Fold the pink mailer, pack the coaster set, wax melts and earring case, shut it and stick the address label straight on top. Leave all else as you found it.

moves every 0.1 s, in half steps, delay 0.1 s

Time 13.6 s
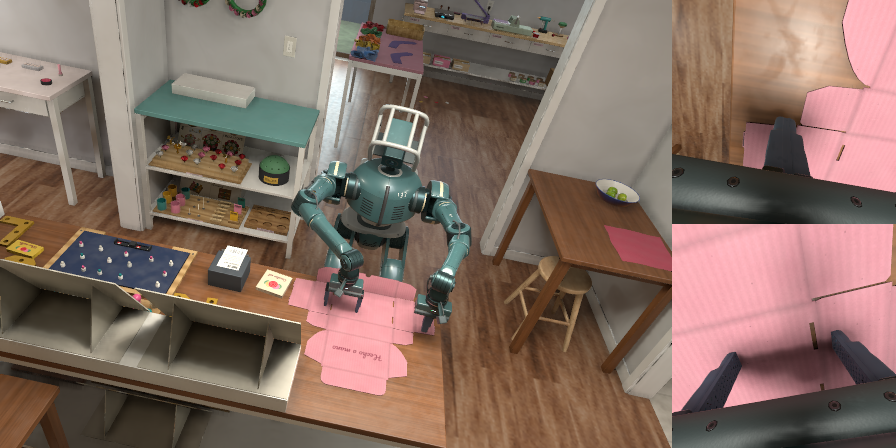C537 R551809542499600499401499513100e510746605 L622796518500600500402500519000e650748587

hold
L493536497500502500500
L487568497
L488568498
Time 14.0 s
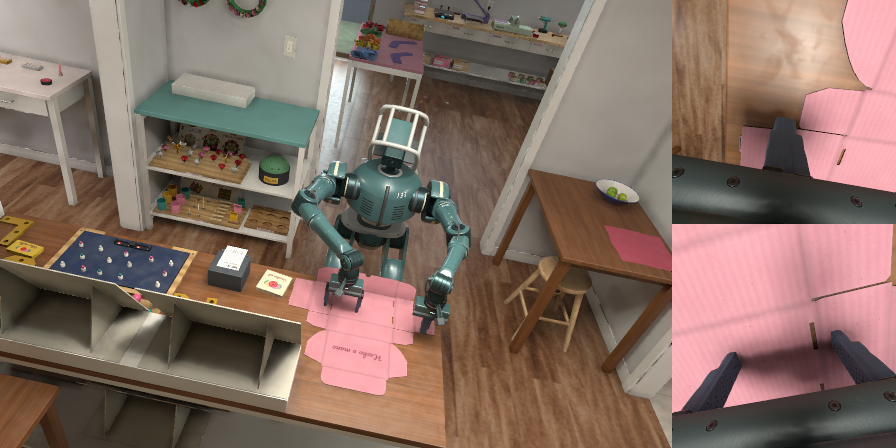C537 R551809542499600499401499513100e510746605 L621801518500600500402500520000e650749587

L493542499
L497520497
L498510499
hold
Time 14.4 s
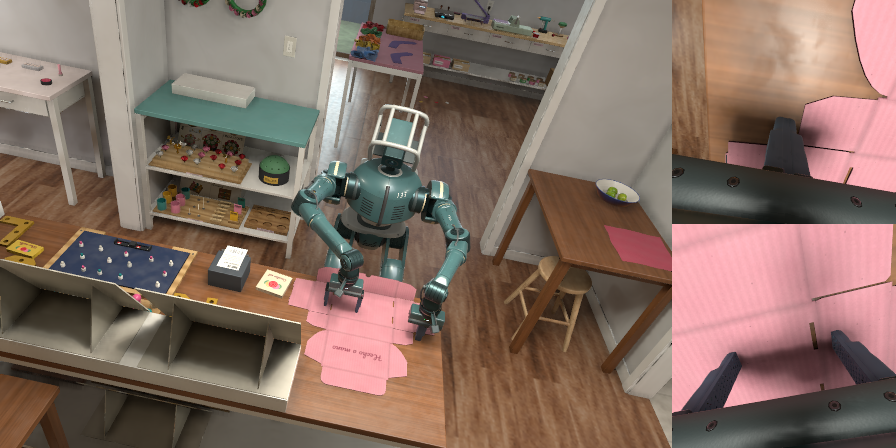C537 R551809542499600499401499513100e510746605 L620808518500600500402500520000e650753586

hold
L488508498
L480506499499502502500
L479502501486502504500e535476505
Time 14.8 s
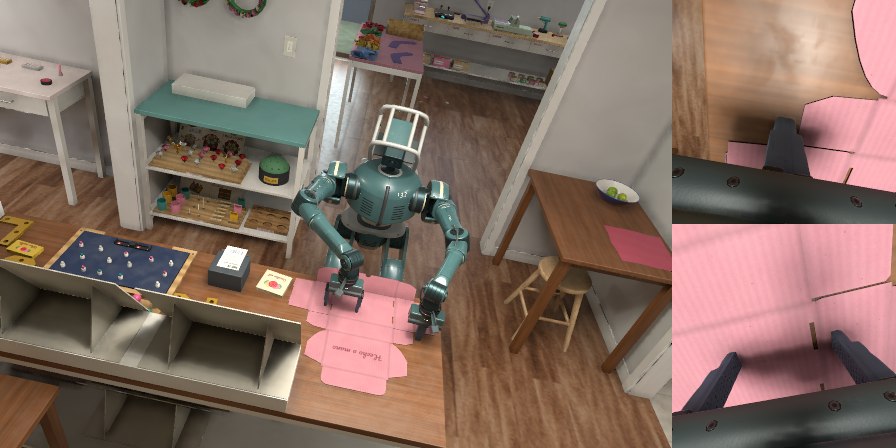C537 R551809542499600499401499513100e510746605 L619808518501600499402501520000e650753586

L487498500473500504500
L492496501470492512500
L493496502474486520500
L492494504487484528500
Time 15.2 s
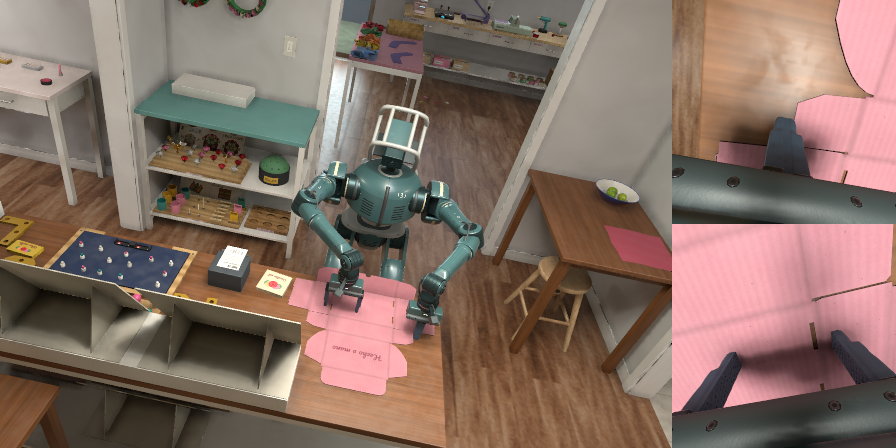C537 R551809542499600499401499513100e510747605 L618807518496598481401499516000e661747588

L492492504501486534500
L492490501507492536500
L489486501508496537500
L485480503509496540500
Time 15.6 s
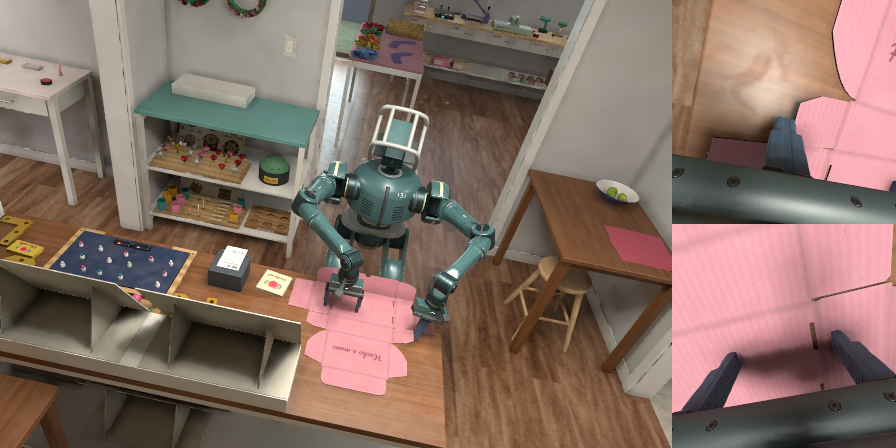C537 R551809542499600499401499513100e510747605 L617806518475594478403476507000e673748591

L479474504509494540500
L471472505507496529500
L462472506506498515500
L454474507502500504500
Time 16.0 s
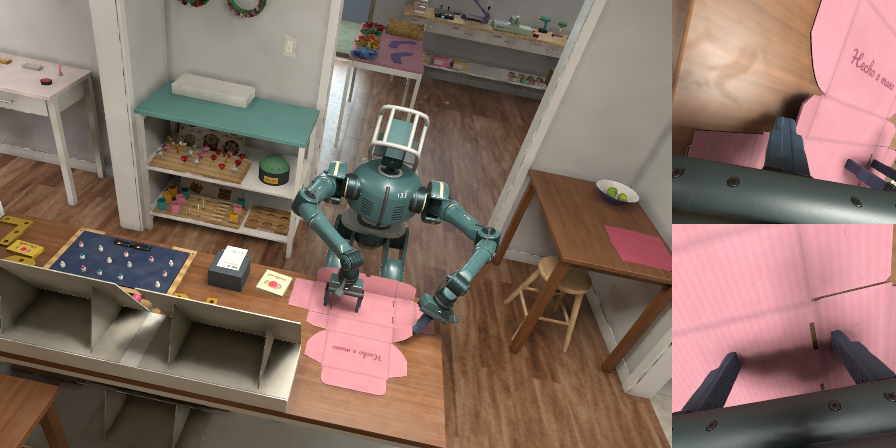C537 R551809542499600499401499513100e510747605 L613800519454587481411454502000e679752592

L452474505
L444478506500500497500
L435488507
L435502507500502500500e461488492
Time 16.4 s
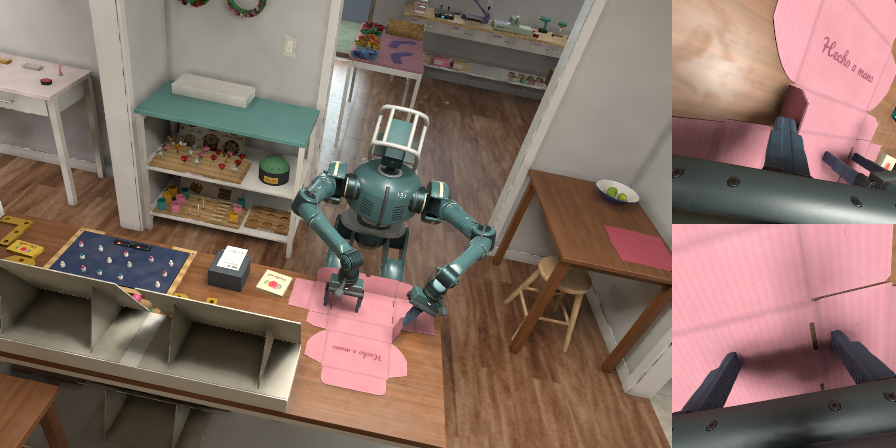C537 R551809542499600499401499513100e510747605 L602795520455587481411455502000e673749591

L441516506
L451528504
L458538505
L470540502
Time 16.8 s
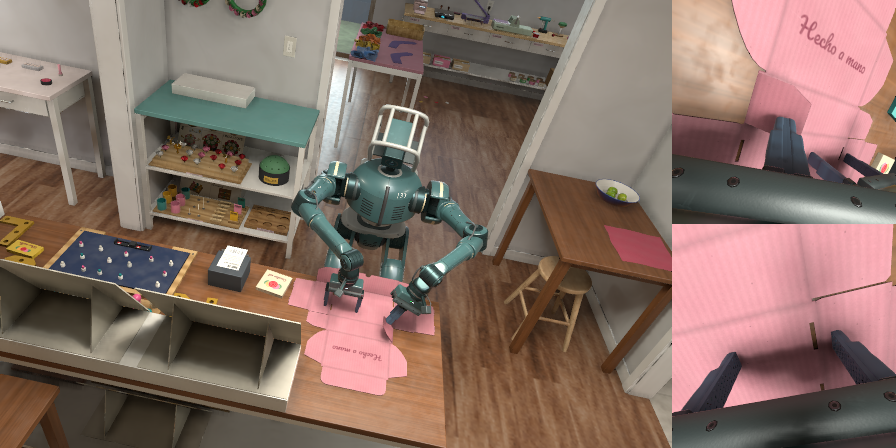C537 R551809542499600499401499513100e510747605 L591798522455587481411454503000e665748588

L479540501
L488532498
L496524499
L498514499
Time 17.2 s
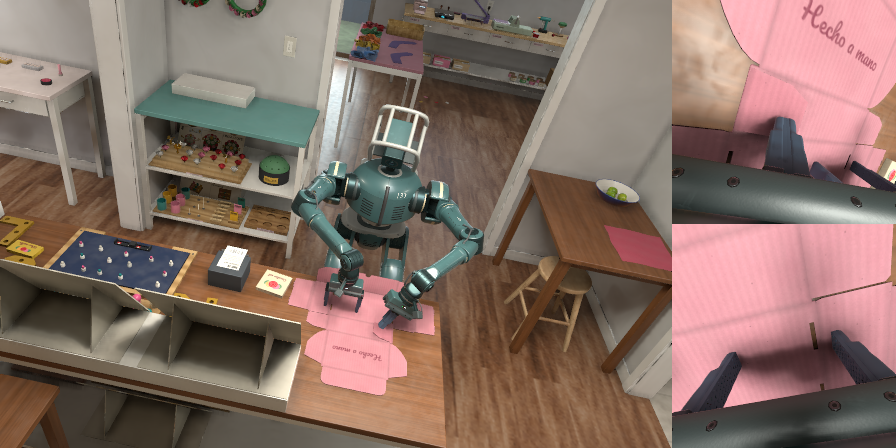C537 R551809542499600499401499513100e510747605 L587805522455587481411454503000e662752587

L500508497
L501490498
L504466498
L517442495499500494500
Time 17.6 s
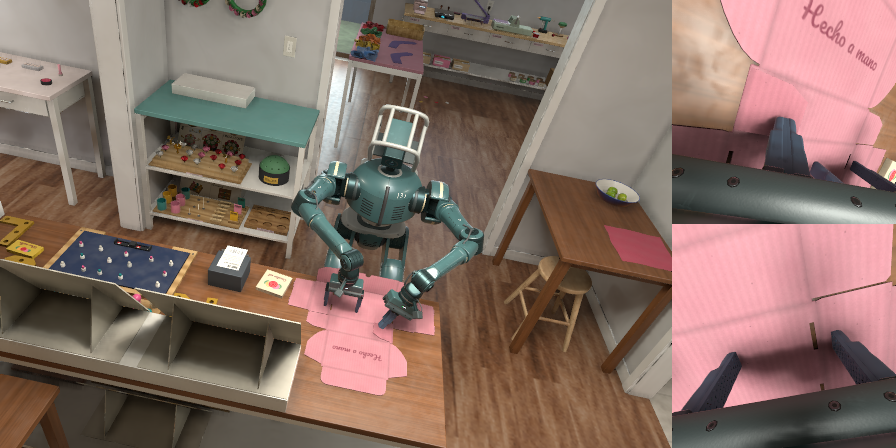C537 R551809542499600499401499513100e510747605 L587803523455587481411454503000e662752587

L532434492497502485500
L545430498496506473500
L554436510493508464500
L554456538493506464500
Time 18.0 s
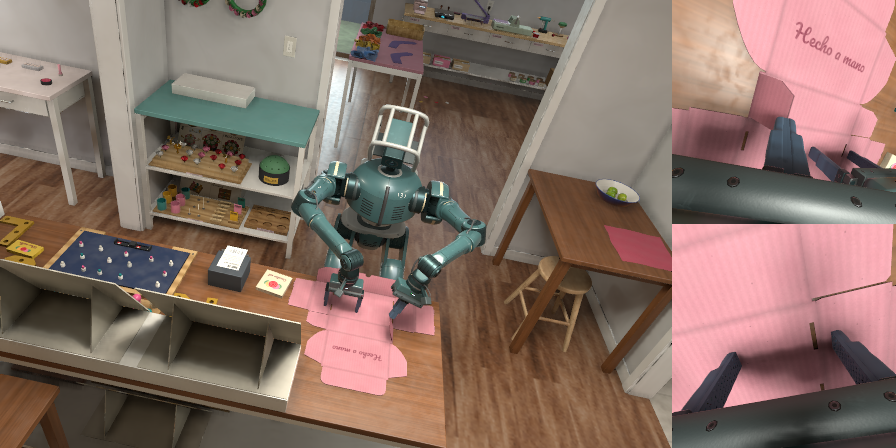C537 R551809542499600499401499513100e510747605 L595789523466592480406467506000e662744589

L550482568495504471500e545444531
L549498586496506473500
L547502589497506475500
L541506589496504479500
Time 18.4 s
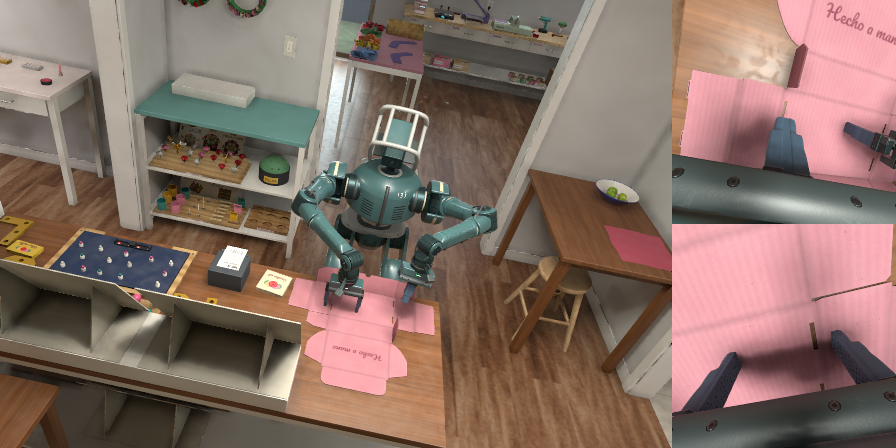C537 R551809542499600499401499513100e510747605 L606784538487596476401489512000e670732595

L535508590495502483500
L529510592493502489500e547474538
L520514593493502497500e546478539
L515516594492500501500e544484538
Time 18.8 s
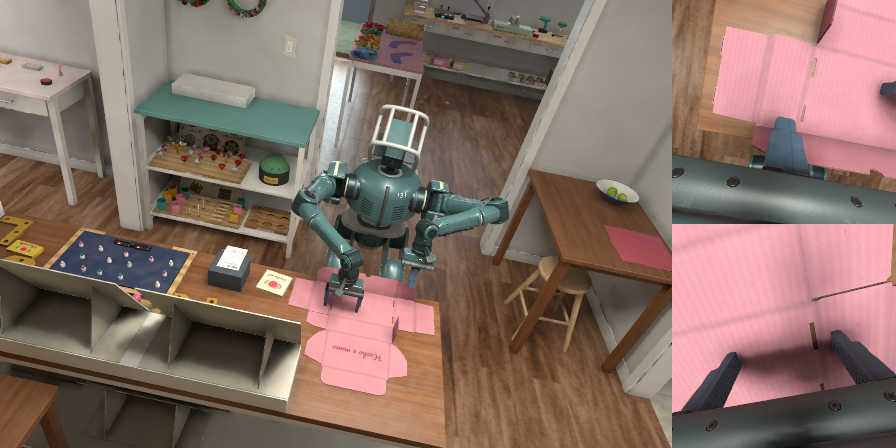C537 R551809542499600499401499513100e510746605 L612785557496596471401500514000e681726603

L514518591492500501500e538490533
L508512563494500501500
hold
hold
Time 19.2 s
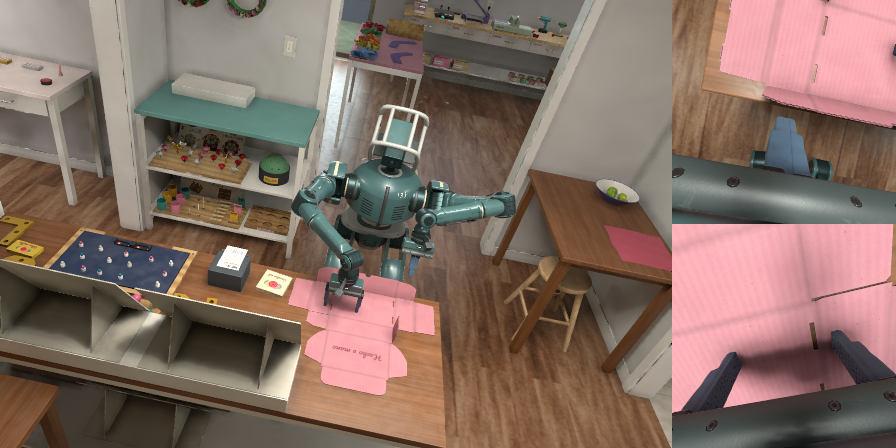C537 R551809542499600499401499513100e510747605 L615788573496594465401500513000e688723610

L500502497
L500504497
L502528494497500500500
L504558488490498502500
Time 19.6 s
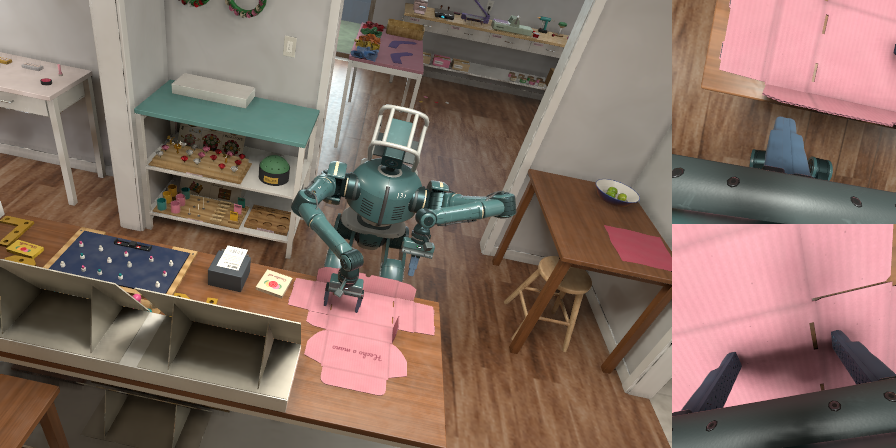C537 R551809542499600499401499513100e510747605 L615788573496594465401500513000e689723610

L503574480490498502500
L500572472490500502500
L499550456e489518481
L502522440497500500500
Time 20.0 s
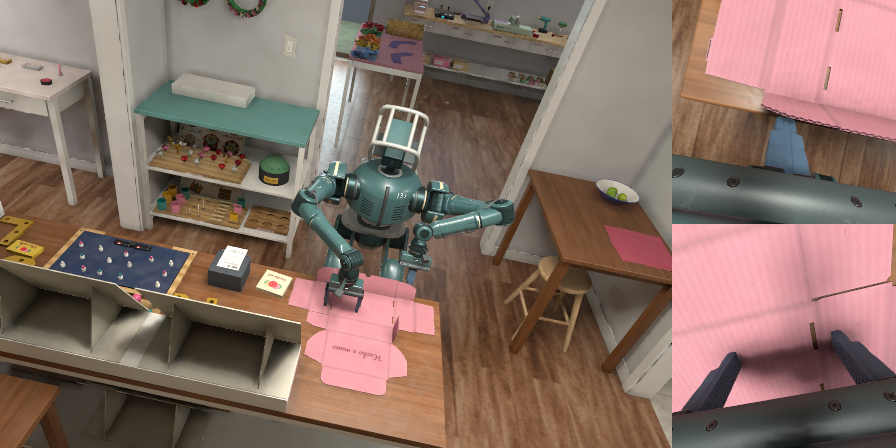C537 R551809542499600499401499513100e510747605 L616803569495591459401500512000e688729606

L496504435
L481502441
L466502450507500498500
L454502458517500498500
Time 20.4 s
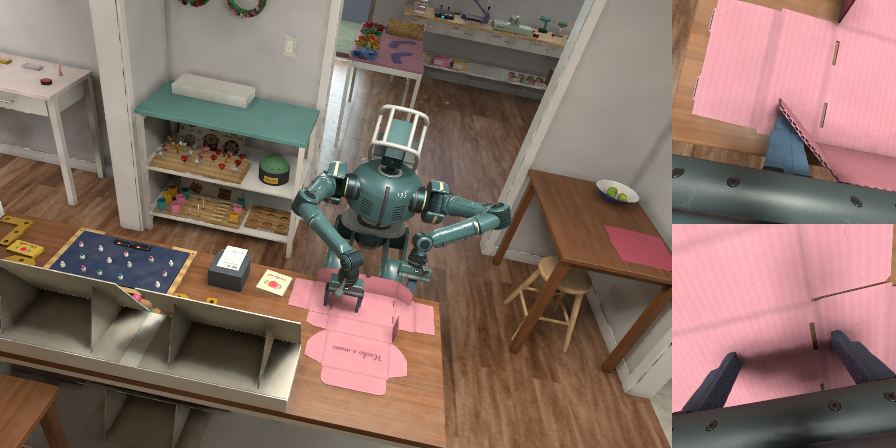C537 R551809542499600499401499513100e510747605 L614804556495591459401500512000e685731602

L450502473522500498500
L447500486522500498500
L449502500520500498500
L451502510517500498500
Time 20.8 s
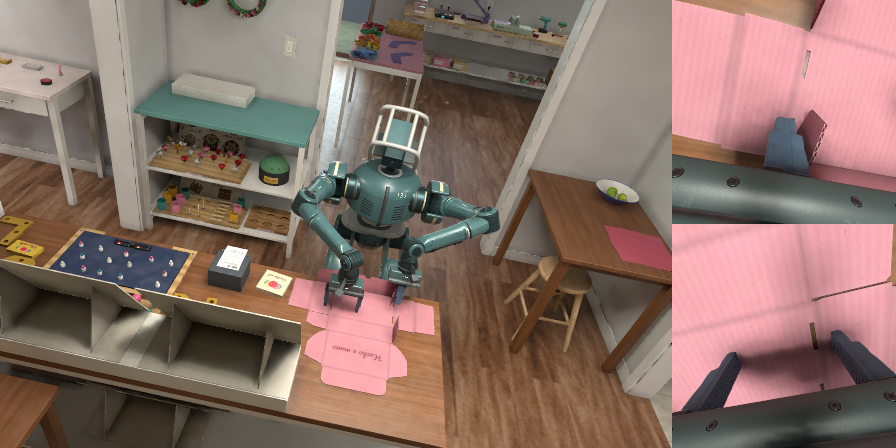C537 R551809542499600499401499513100e510747605 L603804551497596474401500512000e673733596

L458502520512500497500
L466502524510500498500
L472502529e477490500
L479502529
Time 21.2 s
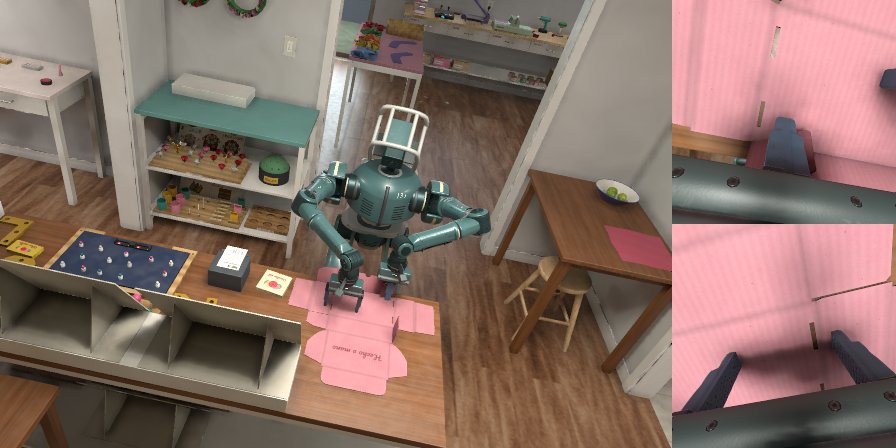C537 R551809542499600499401499513100e510747605 L595804556498598482401500512000e664733593

L486502524502500501500
L494502513
L508502486
L527502457
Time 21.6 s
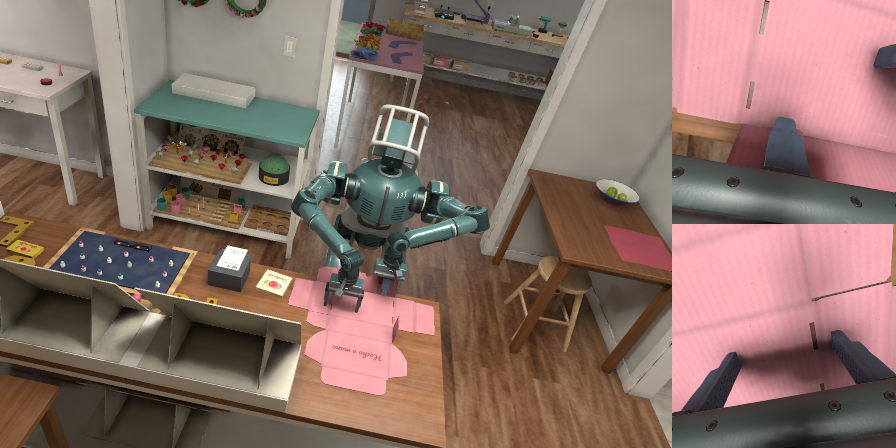C537 R551809542499600499401499513100e510747605 L592804560498598482401500512000e662732593

L542496454
L549486465500500500511
L546480455
L538484436498500499528
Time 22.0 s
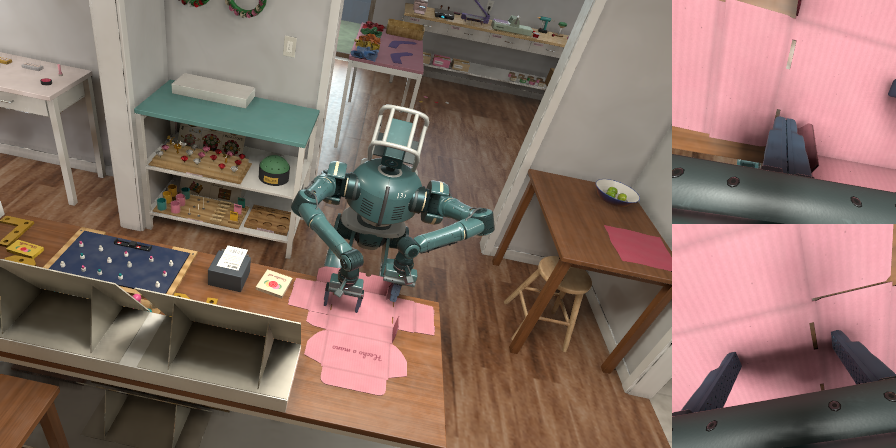C537 R551809542499600499401499513100e510747605 L601801552497598483401500512004e667733594

L515492433496500499500
L491498444494500501527e472504490
L478502464
L475504480496500499526
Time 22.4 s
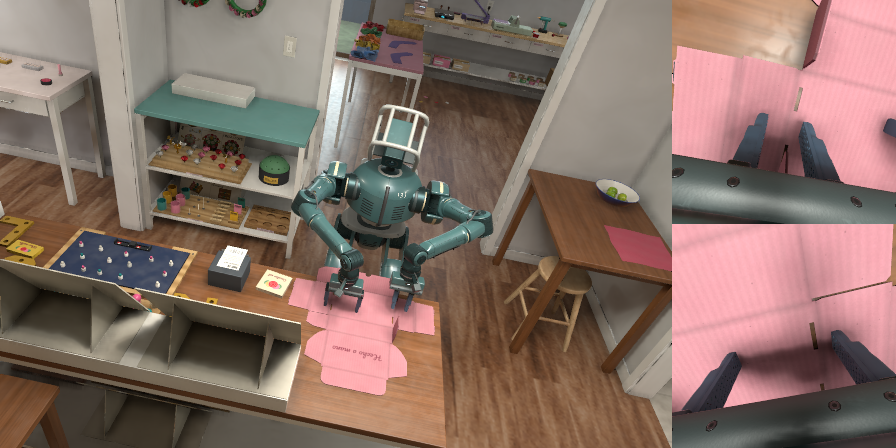C537 R551809542499600499401499513100e510746605 L603799540497598480401500513040e667735593

L478504490
L481504495497500500525
L482506501497500500500
L480508502497500500525
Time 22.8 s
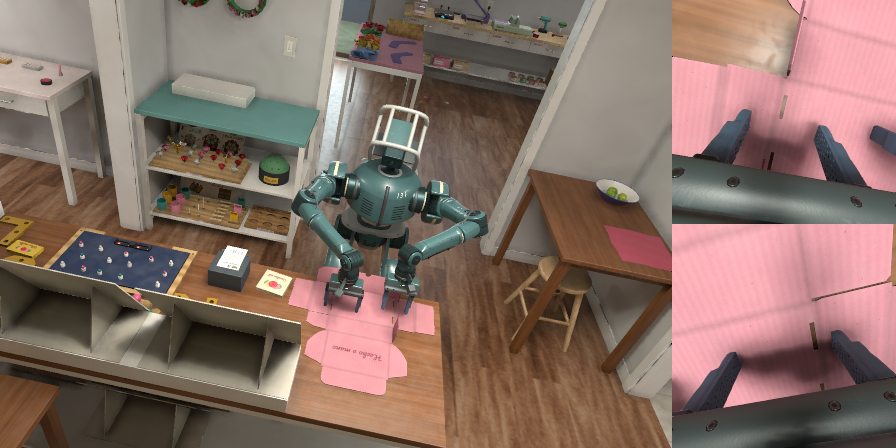C537 R551809542499600499401499513100e510746605 L599800538497598478401500513075e662735592

L481510505497500500500
L481510508497500500523
L485520516497500500500
R500524503501498498492 L487530523496500502500
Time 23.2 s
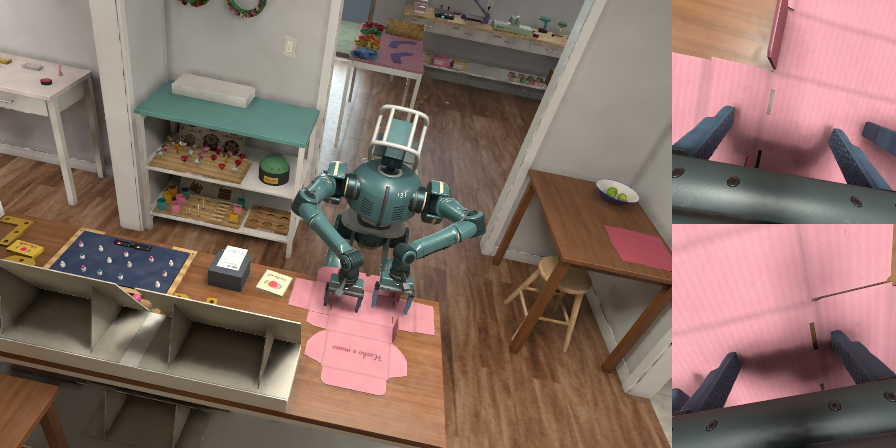C537 R551809542499600499401499513100e510746605 L595801540497597475401500512108e659735591

R493498497 L492540519
R480464489503496497476 L497544507
R463452483 L499534502
R449468480498496499472
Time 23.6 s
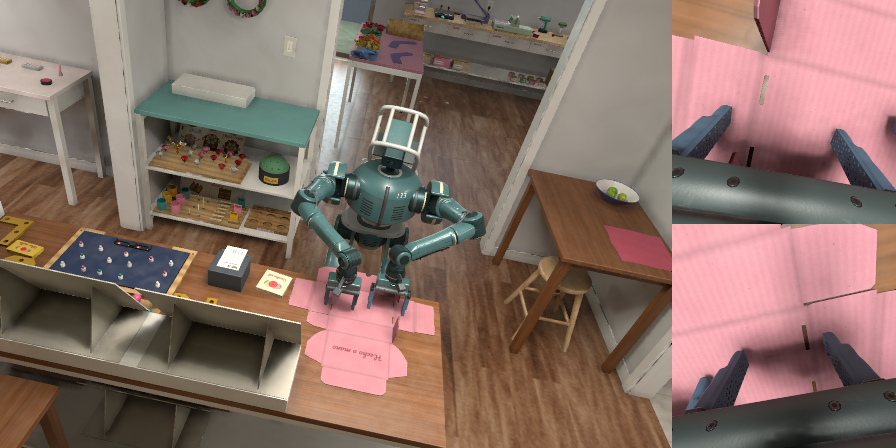C537 R548804541500600500401500512079e510746605 L594807543498596473401501512110e660736591

R445492476500496500500
R443494475500496500472
R443494478
R443494478500498500471
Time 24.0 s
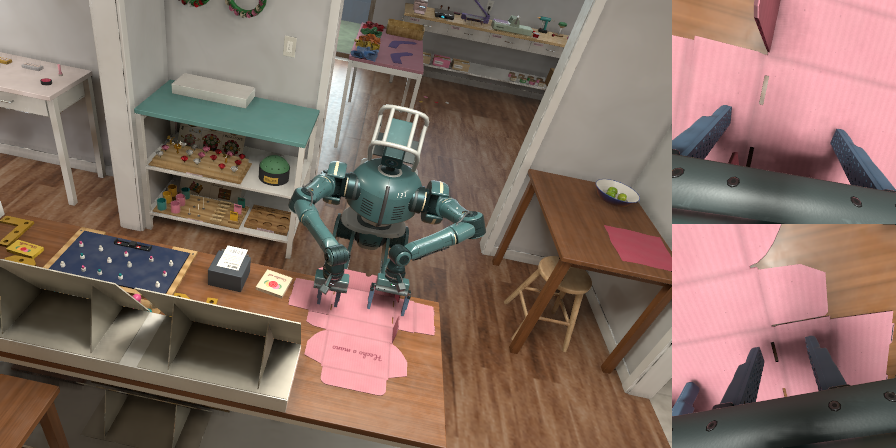C537 R536801537500600499400500509043e508745606 L594807543498596472401501512110e659736591

R443494478502496501500
R443494478502496501471
R446496477500496500500
R446496477
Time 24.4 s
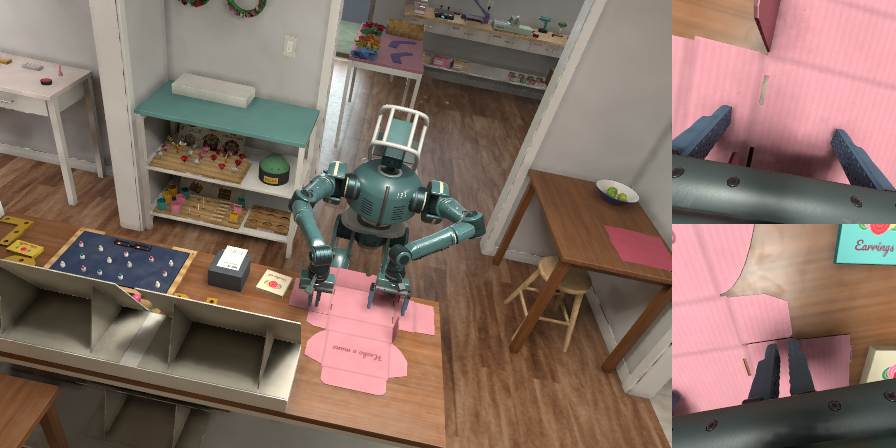C537 R524799533500600500400500507007e508747606 L594807543498596472401501512110e659736591

R463498486500498500500
R485500493
hold
hold
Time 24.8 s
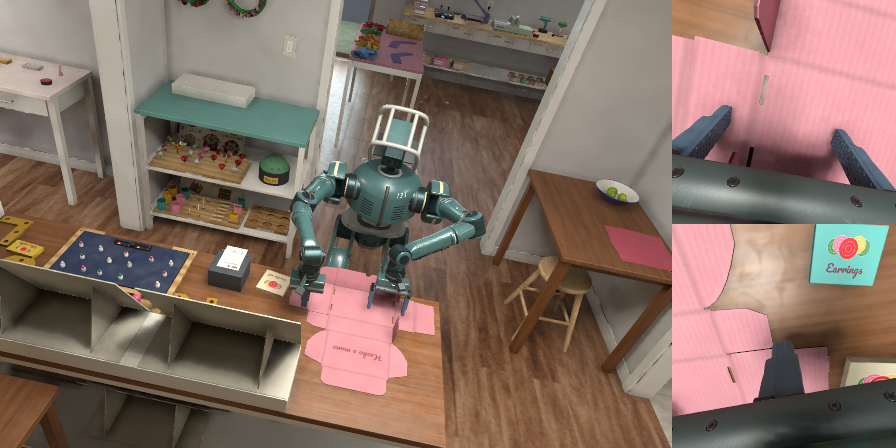C537 R518798531500600500400500505000e509748605 L594807543498596472401501512110e659736591

hold
hold
R498504496
R499506494
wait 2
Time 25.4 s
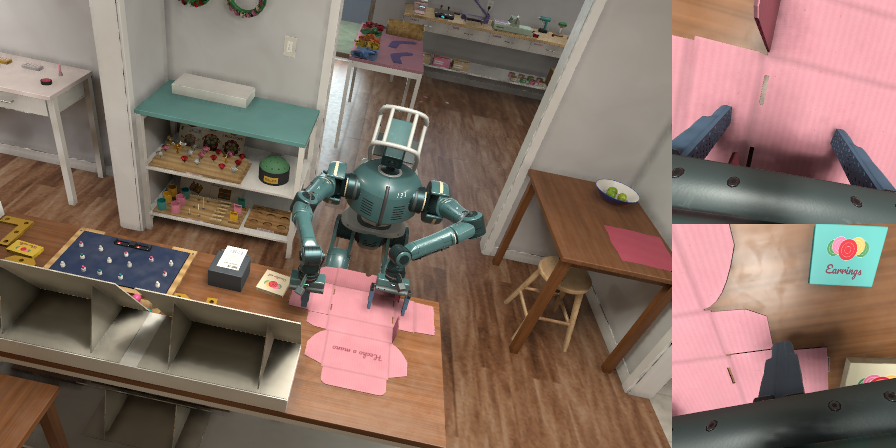C537 R518798531500600500400500505000e509748605 L594807543498596472401501512110e659736591

hold
R501536498
R501566498500502500500
R500566497
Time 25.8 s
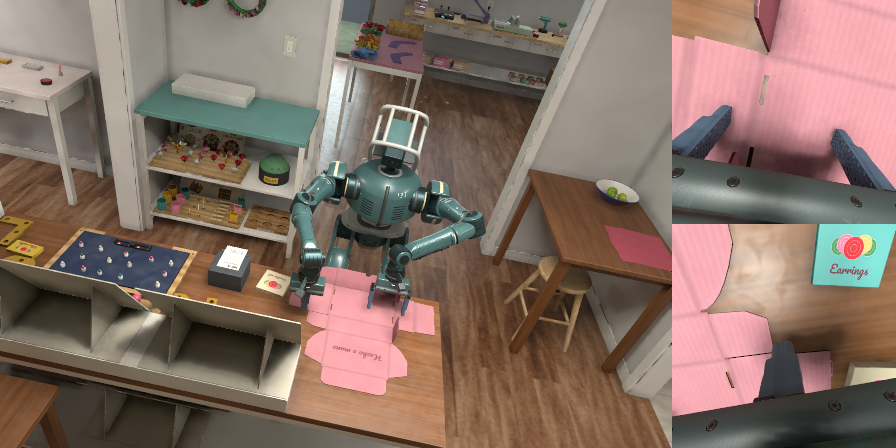C537 R518803531500600500400500505000e509749605 L594807543498596472401501512110e659736591

R503540497
R512520494
R518508494499500502500
R518504494486500502500e472480516
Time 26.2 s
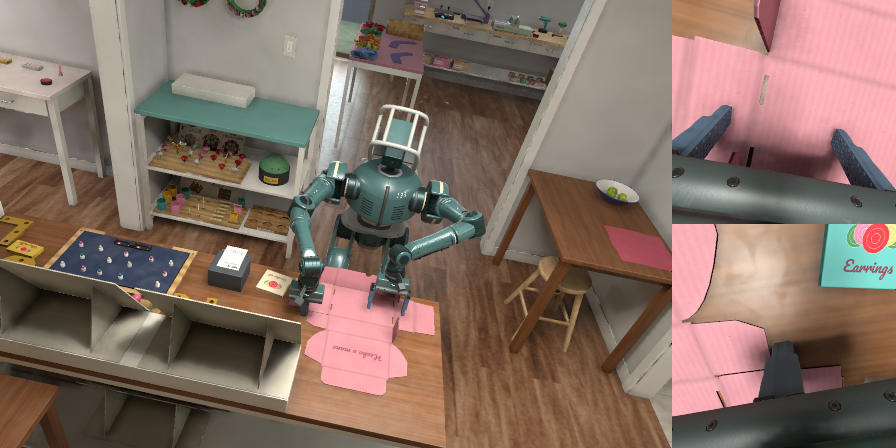C537 R519809530499600499400499506000e508753605 L594807543498596472401501512110e659736591

R511500496470502502500
R505498497465510495500
R507498498471516485500
R507496498482516475500
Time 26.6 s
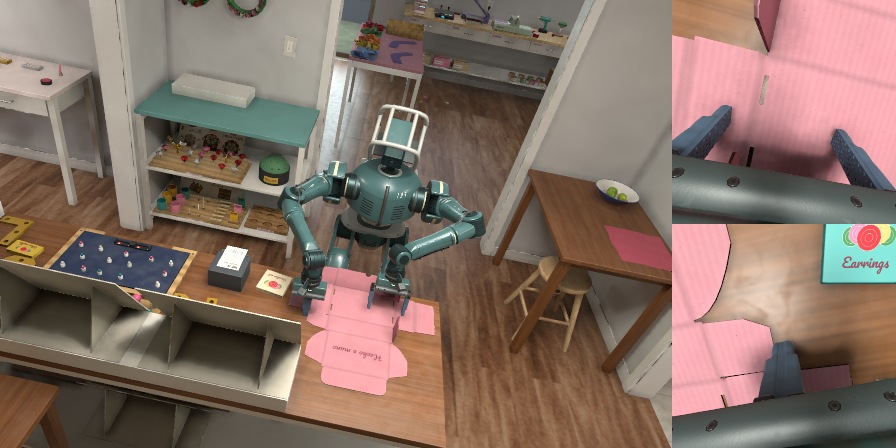C537 R520809530499598480401501511000e497749610 L594807543498596472401501512110e659736591

R507494498491512467500
R507488498497508462500
R510484498498504460500
R515480497497504459500
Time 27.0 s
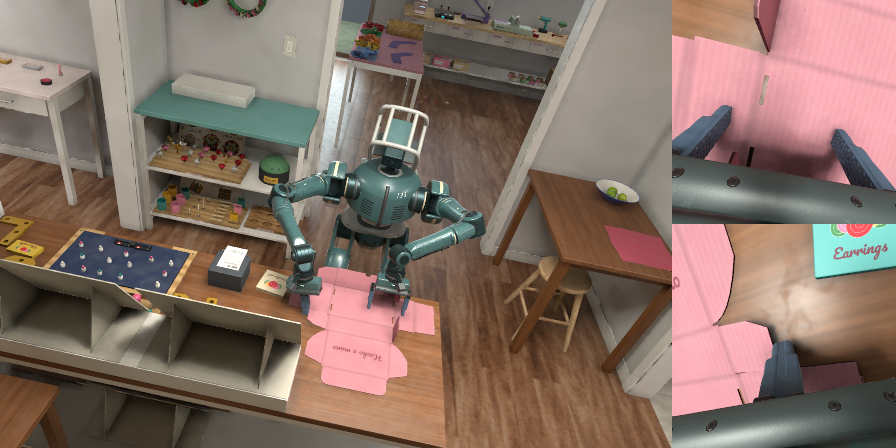C537 R521807530520594473405525519000e488751616 L594807543498596473401501512110e659736591

R521474496497506462500
R529472495498504473500
R541472494501500486500
R547474492501498496500
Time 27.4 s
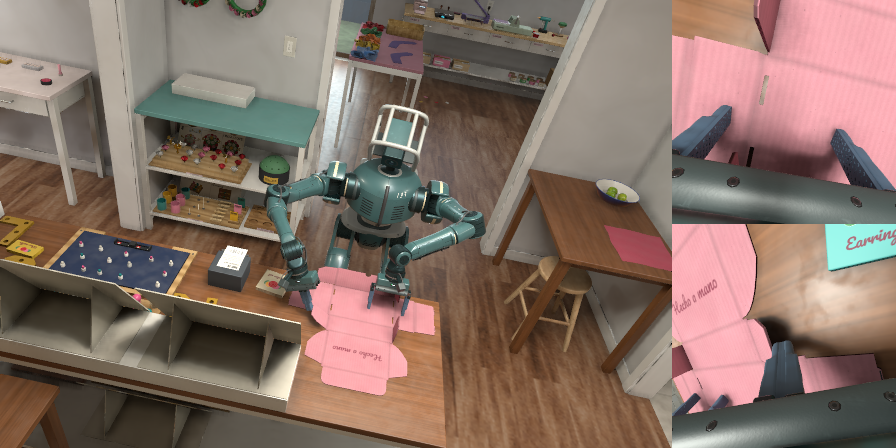C537 R525801530539587470414546521000e484754619 L594807543498596472401501512110e659736591

R550474492500500503500
R556480491500500503500
R563490489
R563506489e531490481
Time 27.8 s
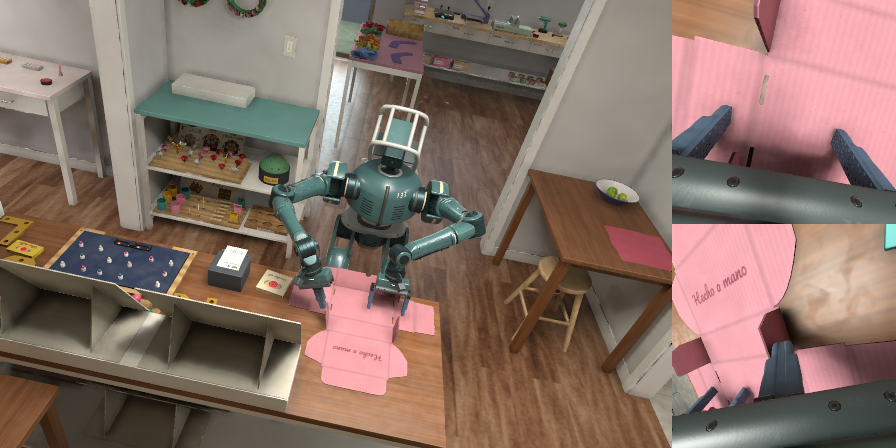C537 R536796529539587470413546521000e489751616 L594807543498596472401501512110e659736591

R557518489
R547532492
R539540493
R528542494
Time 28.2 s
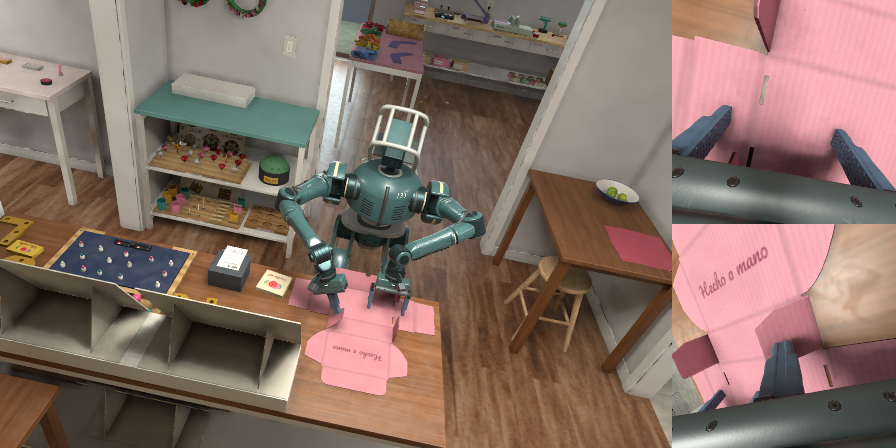C537 R548800527539587470414546521000e495751612 L594807543498596472401501512110e659736591

R518538494
R508530496
R503522497
hold
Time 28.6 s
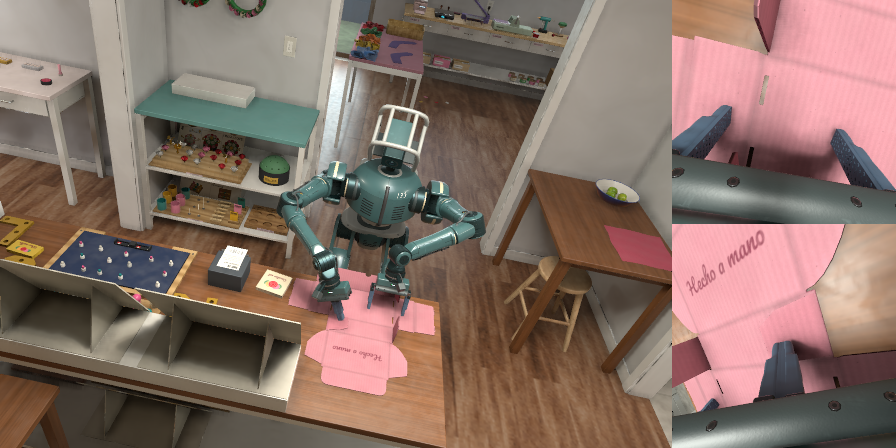C537 R551806527539587470414546521000e497754610 L594807543498596472401501512110e659736591

R501508498
R498488499
R496464499502500501500
R482440501501498508500
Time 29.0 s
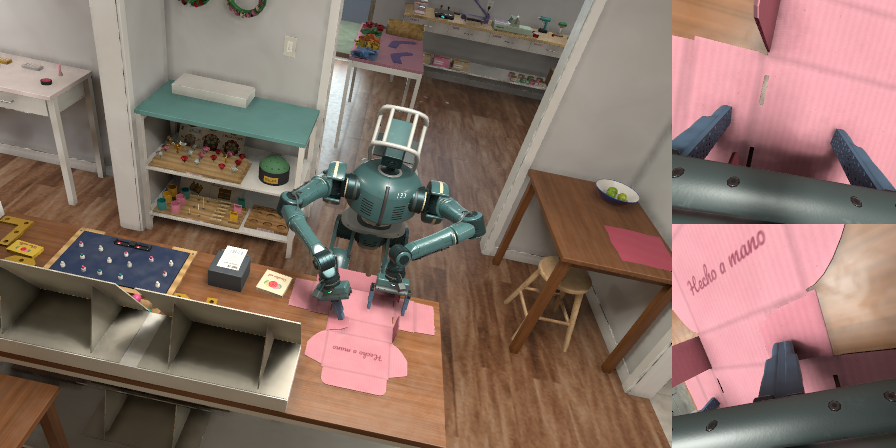C537 R551805527539587470413546521000e497754610 L594807543498596472401501512110e659736591

R465432505502496517500
R453432514503494528500
R449440528504494537500
R459462557502494535500e481440533
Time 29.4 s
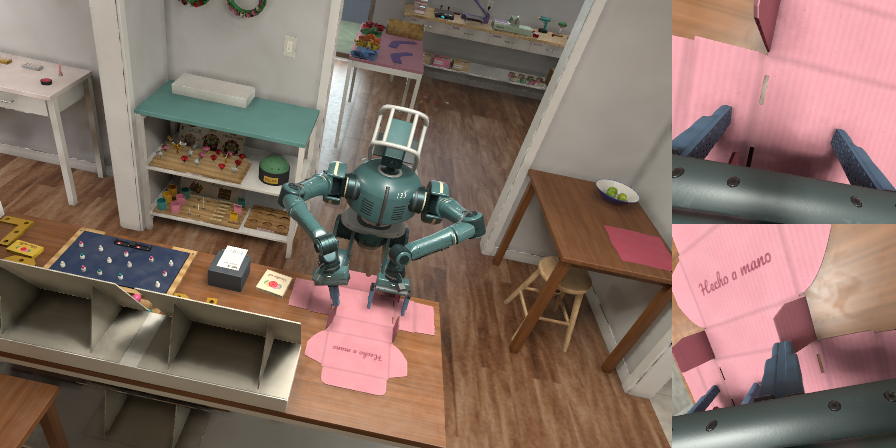C537 R543790529526593472407532518000e497745611 L594807543498596472401501512110e659736591

R471486581502494530500e461452546
R476500594503496528500
R478502595503496525500
R484504597501496521500
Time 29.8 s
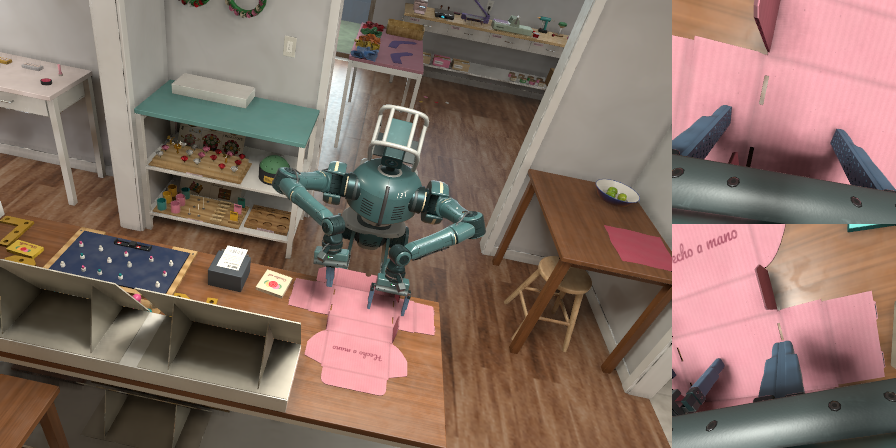C537 R537786547506596474402510515000e491735620 L594807543498596472401501512110e659736591

R489508597499498517500
R499512594494498511500e463486550
R505516593493500505500e463492550
R507518593490500502500e464498548
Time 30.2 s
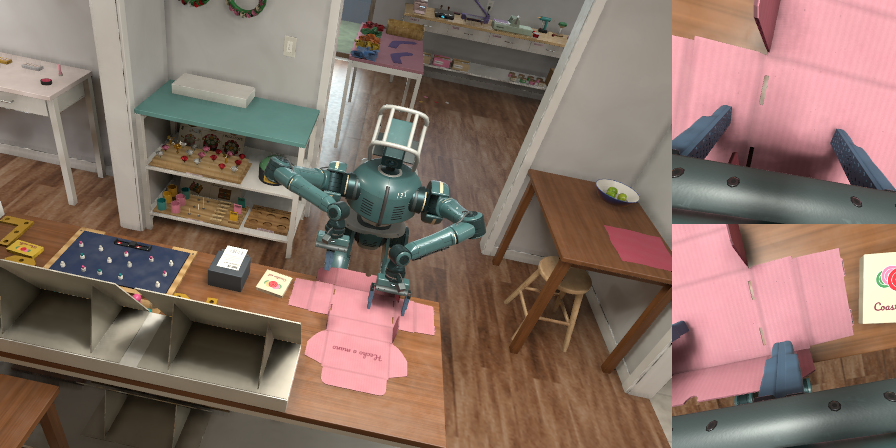C537 R536787568496595471401500513000e482731631 L594807543498596472401501512110e659736591

R508516586492500501500e471500543
R506512553
R502506517500500500500
hold
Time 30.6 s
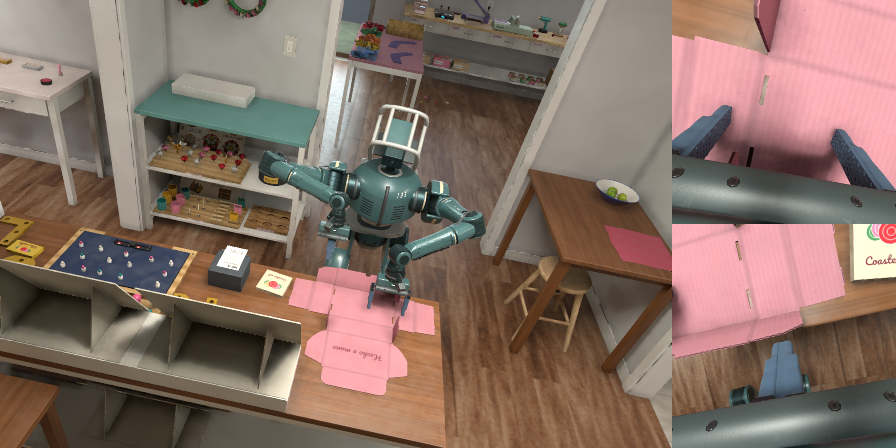C537 R537790583496594466401500513000e476731639 L594807543498596472401501512110e659736591

R501502496
hold
hold
R504534498494500501500
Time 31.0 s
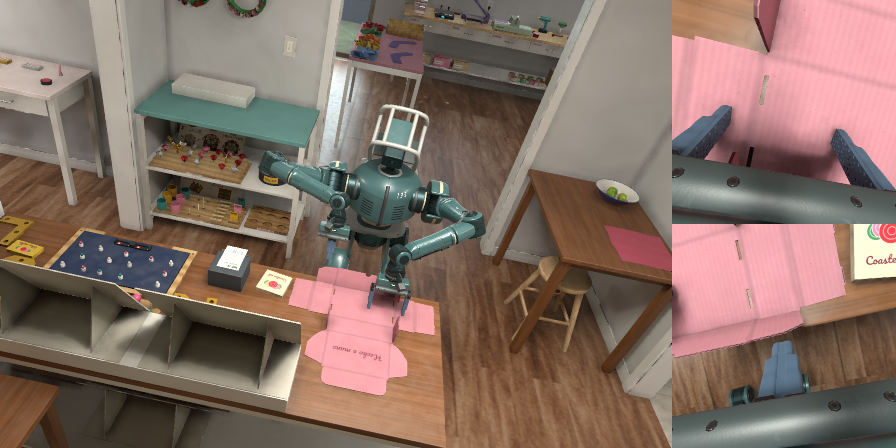C537 R537790583496594466401500513000e476731639 L594807543498596472401501512110e659736591

R505564497489500501500
R500578484489500501500
R495570468492500501500
R486544450494500501500
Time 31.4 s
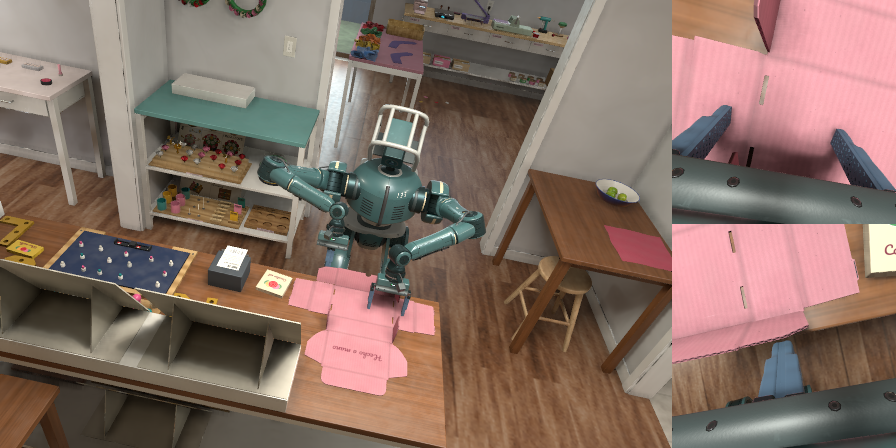C537 R538802581494591460401500513000e475735637 L594807543498596472401501512110e659736591

R481516441e504508488
R490504438e514498483
R508500439503500500500
R525502443511500499500
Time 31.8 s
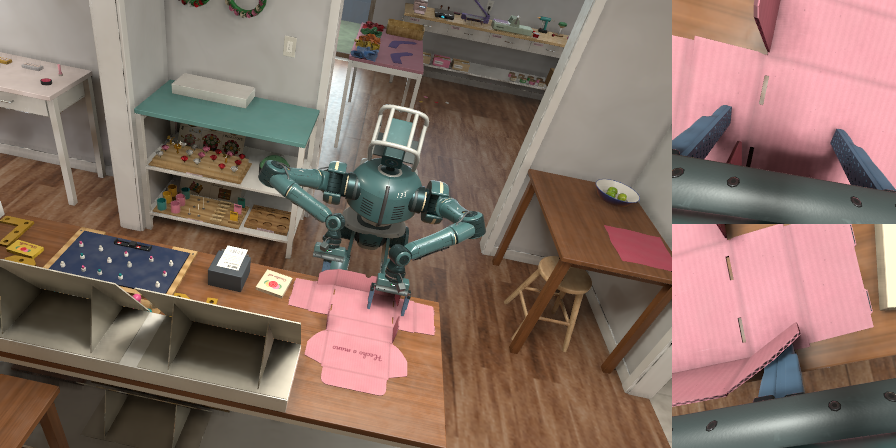C537 R535806570494591458401500513000e477737633 L594807543498596472401501512110e659736591

R537502450518500497500
R544502464521500496500
R546502478522500498500
R552502490519498495500
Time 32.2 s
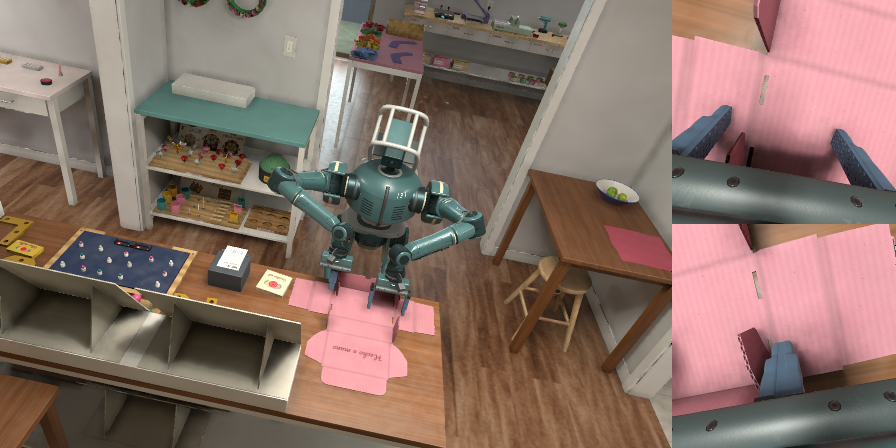C537 R543806561496595470401500513000e486737623 L594807543498596472401501512110e659736591

R551502500515498497500
R547502509514500498500
R539502516511500499500
R532502521
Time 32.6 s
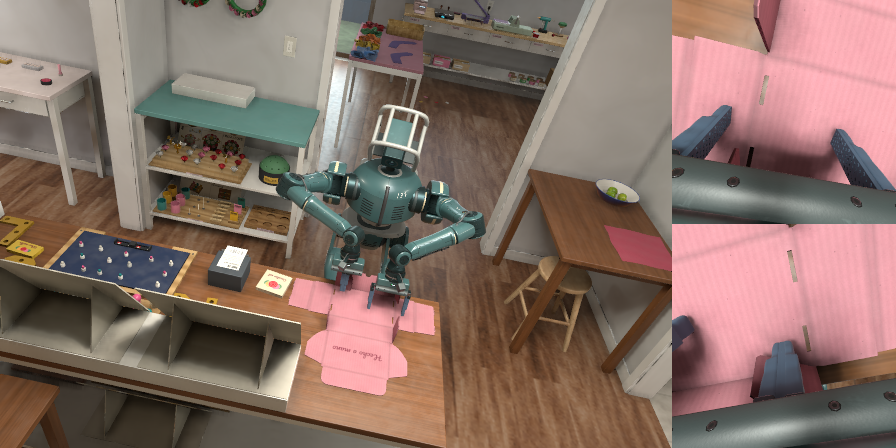C537 R553806562497598481401500513000e495737616 L594807543498596472401501512110e659736591

R527502524
R518502519e507488501
R505502507
R484504485
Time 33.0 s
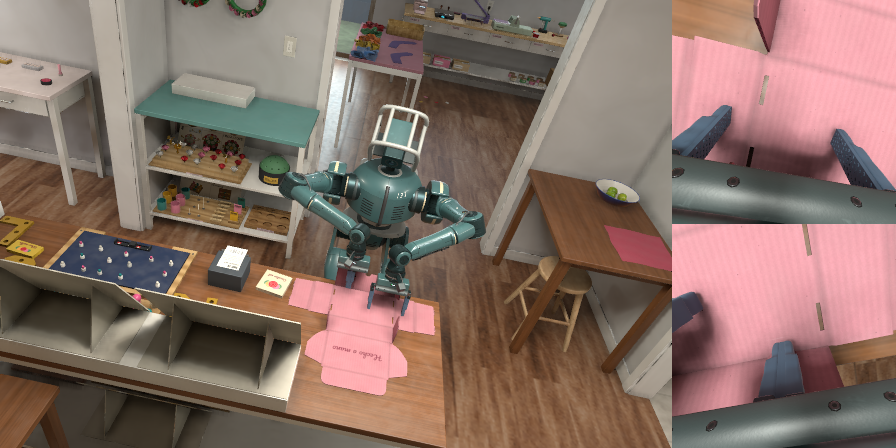C537 R558805566497598482401500513000e497736615 L594807543498596473401501512110e659736591

R463502466
R445494469
R441482484501502498510
R438462484504514498508
